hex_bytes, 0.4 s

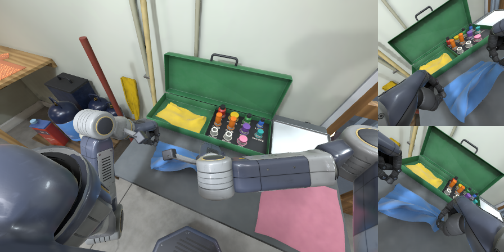R 38 485 237, -15 99 4, 30 0 95, 0, tips 16 45 123, 16 60 124, 7 45 63, -11 43 56, -22 42 51. L -127 481 318, 14 99 -8, -46 0 -89, 0, tips 10 -49 119, 20 -46 121, 7 -45 63, -10 -43 56, -22 -42 51. Base. Head 22 50. Camera 587, 0 77 64, 100 0 0

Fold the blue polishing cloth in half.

7FA89D71E8077FC7FDFFF80080080080080080080080080080080080080080080084377B72C800800800FFF7DD8F68887D87338867F380A88B80782C887807826874800800800800800
